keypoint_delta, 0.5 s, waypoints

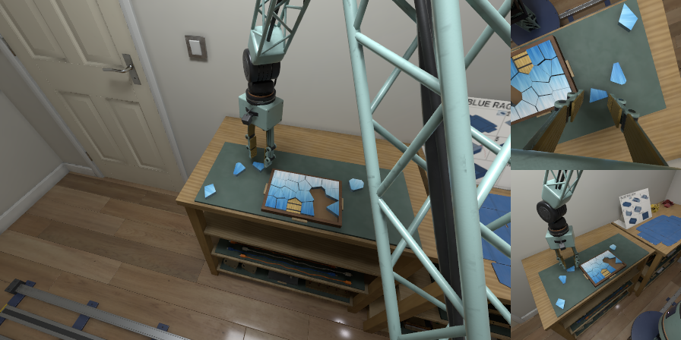R 19 598 627, 1 100 -2, -73 2 68, 63. Camera 674, 0 73 68, 100 0 0

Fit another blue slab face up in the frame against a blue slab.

R495500506500502506496498502
